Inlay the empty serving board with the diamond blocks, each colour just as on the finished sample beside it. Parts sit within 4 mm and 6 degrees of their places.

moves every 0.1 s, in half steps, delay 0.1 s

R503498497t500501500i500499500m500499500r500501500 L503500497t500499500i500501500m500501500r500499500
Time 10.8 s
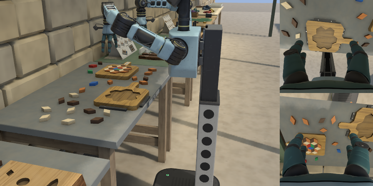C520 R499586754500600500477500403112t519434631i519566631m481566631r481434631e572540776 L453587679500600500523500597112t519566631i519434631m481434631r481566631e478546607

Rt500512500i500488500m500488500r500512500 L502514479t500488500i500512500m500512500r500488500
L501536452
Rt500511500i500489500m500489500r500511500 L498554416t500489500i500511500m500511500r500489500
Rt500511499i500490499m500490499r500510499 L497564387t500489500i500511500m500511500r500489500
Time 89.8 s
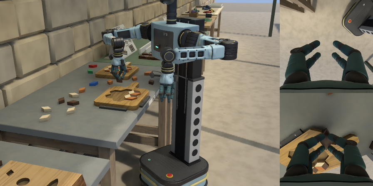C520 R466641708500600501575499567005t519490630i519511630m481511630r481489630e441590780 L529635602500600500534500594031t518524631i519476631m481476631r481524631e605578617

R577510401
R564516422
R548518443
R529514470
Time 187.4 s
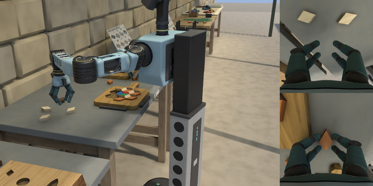C520 R486655764500600500597500476028t519478631i519522631m481522631r481478631e561591752 L400635599500600500577500564032t518524632i519476631m481476631r481523631e443578535

hold
R501502499500502500500t500504500i500495500m500496500r500505500
R501504499500504500500
Rt500504500i500495500
Rt500504500i500495500m500496500r500505500
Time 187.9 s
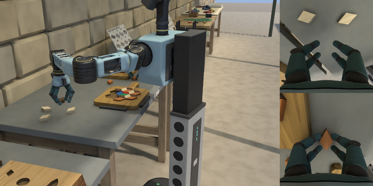C520 R486656764500600500597500475021t519481631i519518631m481519631r481482631e561591752 L400635599500600500577500564032t518524632i519476631m481476631r481523631e443578535

Rt500504500i500495500m500496500r500505500
Rt500504500i500495500m500496500
Rt500499500i500501500m500496500r500499500
Rt500503499i500494498m500496499r500505498
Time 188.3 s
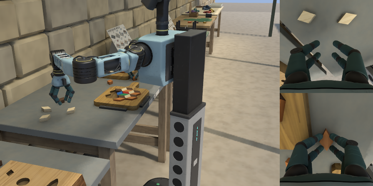C520 R486656764500600500597500475014t519484631i519515632m481516631r481485631e561591752 L400635599500600500577500564032t518524632i519476631m481476631r481523631e443578535

Rt500505498i500491496m500493497r500509496
R501498501
R503488500r500508498
R501474499t500503499i500494498m500495498
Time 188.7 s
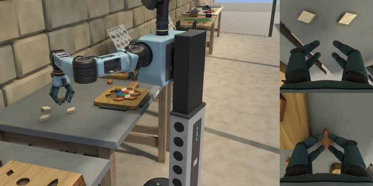C520 R486655764500600500597500475007t519488630i519511630m481511629r481489629e561591752 L400635598500600500577500564032t518524632i519476631m481476631r481523631e443578535

R499452490500506500500t500503499i500493498m500495498r500507498
R494436476500514500500t500504499i500492497m500493498r500508497
R484432449500526500500t500505498i500491496m500492497r500510496
R476440420500536500500i500489495m500491496r500511495
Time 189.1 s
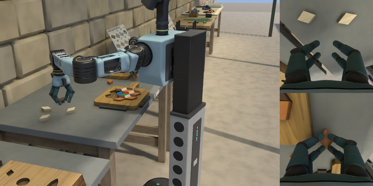C520 R485647762500600500595500470006t519488630i519511630m481511629r481489630e561589752 L400635599500600500577500564032t518524632i519476631m481476631r481523631e443578535

R467458393500544500500t500506498i500488495m500490496r500512495
R462478376500546500500t500507497i500487494m500489495r500513494e452504502
R459492367499548501500t500508496i500486493m500487494r500515493
R459498365497546500500i500484493m500486494
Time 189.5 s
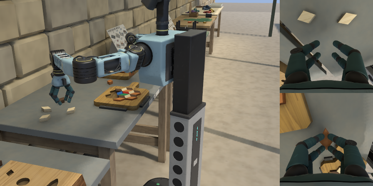C520 R479641743500600501585500447006t519488630i519511630m481511629r481489630e554590753 L400635599500600500577500564032t518524632i519476631m481476631r481523631e443578535

R458500363497546500500t499509496m500486493r500516492
R460500362497546500500
R458500363500548500500i500484492
R458500363500548500500
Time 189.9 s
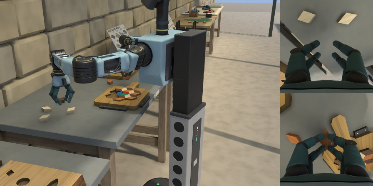C520 R471641720500600500566500425006t519488629i519511630m481511629r481489630e539594750 L400635599500600500577500564032t518524632i519476631m481476631r481523631e443578535

R458498363499548501500
R459500365499546501500
R464504372499544501500
R467510385499542501500e415516443
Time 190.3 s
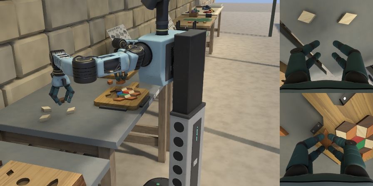C520 R464641696500600501543501410006t519488629i519511630m481511629r481489630e520598742 L400635598500600500577500564032t518524632i519476631m481476631r481523631e443578535

R474514409499536501500e435510452
R482516434499528501500
R491512464499518501500
R498506486
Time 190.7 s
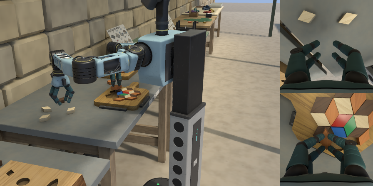C520 R459643680500600501523501403006t519488629i519511630m481511629r481489630e511600734 L400635598500600500577500564032t518524632i519476631m481476631r481523631e443578535

hold
hold
hold
hold
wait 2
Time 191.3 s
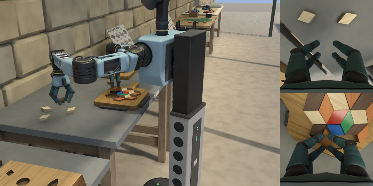C520 R459644679500600500521500402006t519488629i519511630m481511629r481489630e510600734 L400635598500600500577500564032t518524632i519476631m481476631r481523631e443578535

R504500502
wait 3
R503500500500502500500
R504502502500510500500
R506506500500512500500
R504510502
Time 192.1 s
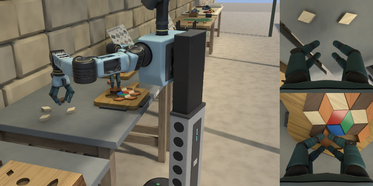C520 R459644679500600500517500401006t519488629i519511630m481511629r481489630e511600734 L400635598500600500577500564032t518524632i519476631m481476631r481523631e443578535

R503512500
R503512500
R508508500
R511506500
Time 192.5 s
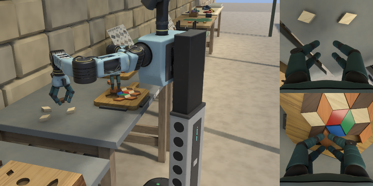C520 R459647679500600500515500401006t519488629i519511630m481511629r481489630e511601734 L400635598500600500577500564032t518524632i519476631m481476631r481523631e443578535

R511506500
R507510499
R504512499
R503512500
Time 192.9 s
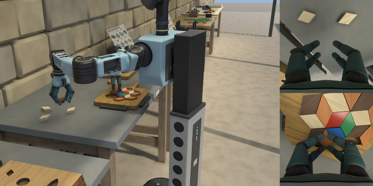C520 R460648679500600500515500401006t519488629i519511630m481511629r481489630e512602735 L400635598500600500577500564032t518524632i519476631m481476631r481523631e443578535

R504510502
R507508502
R507504502
hold
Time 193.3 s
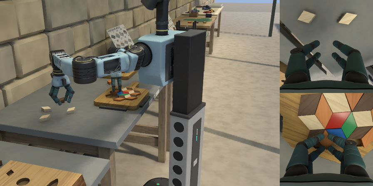C520 R461650679500600500516500401006t519488629i519511630m481511629r481489630e513603735 L400635598500600500577500564032t518524632i519476631m481476631r481523631e443578535

hold
R504500502t499508497i500485493m500486494r500515493 L496502501500474500500t500497499i500502499m500502499r500498499
R504502502t499502499i500493496m500494497r500507496 L486506502500448500500t500494498i500507498m500507498r500493498
Rt499494501i500506500m500506501r500495500 L474510505500428500500t500497499i500503499m500503499r500497499
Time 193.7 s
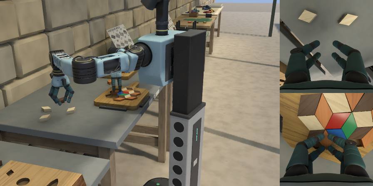C520 R461650679500600500516500401006t519488629i519511630m481511629r481489630e513603735 L399636598500600500568499573027t518521631i519478630m481478630r481521630e442578535

R504500502t499489502i500513501m500512502r500488501 L464512506500422500500t500496499i500507499m500507499r500493499
R504486502t500488502i500514502m500514502r500486502 L460512508499422501500t500502501i500498501m500498501r500503501
R503472503t500493501i500510501m500509501r500490501 L459512506499422501500r500503501
R505450509i500504500r500496500 L459512506499422501500
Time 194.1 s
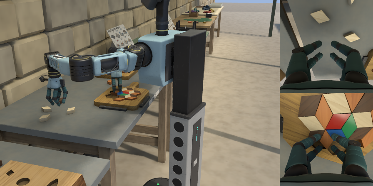C520 R461648679500600500515500401029t518477631i519522631m481523631r481477631e513602735 L392638600501600500527500596024t518520631i519480630m481480630r481520630e438577539

R515436522i500501500r500499500e507460521 L459510506500422503500
R533430555e536444546 L459510506500424503500
R553434588 L459510506501424501500
R567456613 L460514508500422500500e478488532
